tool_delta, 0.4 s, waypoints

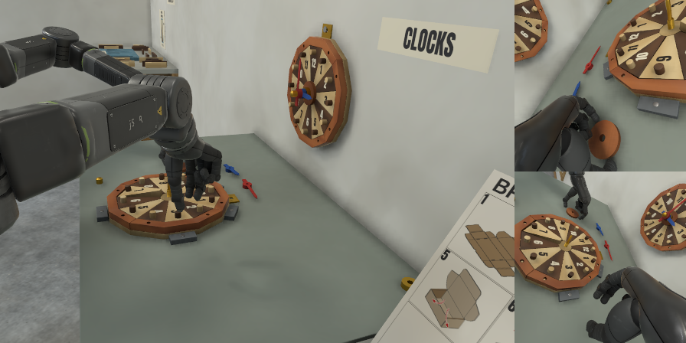R -105 333 651, 0 100 0, 31 0 95, 33, tips 15 23 124, 23 71 126, 6 71 125, -10 40 66, -21 39 60. L -192 446 1064, -1 100 0, -95 -1 32, 43, tips 15 -7 118, 15 -86 120, 6 -43 75, -9 -41 66, -22 -40 59. Base. Camera 455, 2 39 92, 100 -5 0

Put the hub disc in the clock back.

R500500500500500500501t500500500m500501501r500499500l501500500 L499500505500500500492t500494491i499505492m500499500r500500500l500500499 B500500500
